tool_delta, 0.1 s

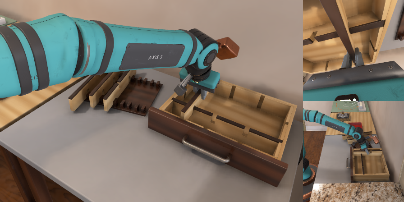R 180 511 698, 23 90 36, -85 0 53, 12. Camera 588, 2 62 79, 100 -4 0

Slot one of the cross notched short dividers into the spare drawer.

R508500517500500500488
